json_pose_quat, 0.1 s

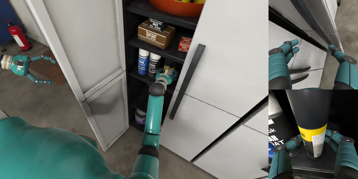R 747 -134 896, 95 2 -30, 1 -100 -1, 55, tips 0 -36 145, 12 36 146, -12 36 147. L 365 356 1014, 55 -65 -53, -78 -16 -61, 83, tips 0 52 146, 12 -48 147, -12 -48 147. Camera 78 -230 1510, 57 27 -78, 44 -90 0
{"right": {"position": [0.747, -0.134, 0.896], "rotation": [0.008, -0.805, -0.003, -0.593], "gripper": 0.055, "thumb": [0.000, -0.036, 0.145], "index": [0.012, 0.036, 0.146], "middle": [-0.012, 0.036, 0.147]}, "left": {"position": [0.365, 0.356, 1.014], "rotation": [0.019, 0.588, -0.646, 0.486], "gripper": 0.083, "thumb": [0.000, 0.052, 0.146], "index": [0.012, -0.048, 0.147], "middle": [-0.012, -0.048, 0.147]}}

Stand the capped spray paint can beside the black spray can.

{"right": {"position": [0.748, -0.133, 0.890], "rotation": [0.008, -0.804, -0.003, -0.594], "gripper": 0.040, "thumb": [0.000, -0.011, 0.138], "index": [0.012, 0.016, 0.143], "middle": [-0.012, 0.016, 0.143]}, "left": {"position": [0.364, 0.356, 1.015], "gripper": 0.086, "thumb": [0.000, 0.053, 0.146], "index": [0.012, -0.051, 0.147], "middle": [-0.012, -0.051, 0.147]}}
